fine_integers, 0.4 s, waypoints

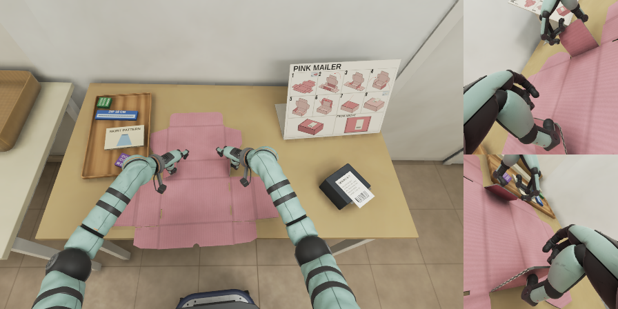R 625 -86 63, 17 18 -97, 68 69 25, 26, tips 13 12 91, 14 65 91, 5 37 62. L 625 79 61, 17 -17 -97, -69 68 -25, 26, tips 13 -13 91, 14 -66 92, 5 -37 63. Base. Camera 181 -32 897, 49 -8 -87, -10 -99 4
62489,-8623,6252,11574,27988,3527,2623,1281,1226,9068,1351,6532,9085,529,3686,6246,62519,7916,6082,-11588,27958,-3502,2565,1291,-1315,9060,1351,-6614,9171,511,-3666,6277,0,0,0

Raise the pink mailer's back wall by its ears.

62337,-5086,3109,11456,27874,3833,1523,1413,1323,9017,1319,6456,9134,524,3621,6172,62298,4447,2871,-11544,27846,-3774,2554,1328,-1305,9134,1354,-6619,9176,512,-3682,6306,2,-9,1
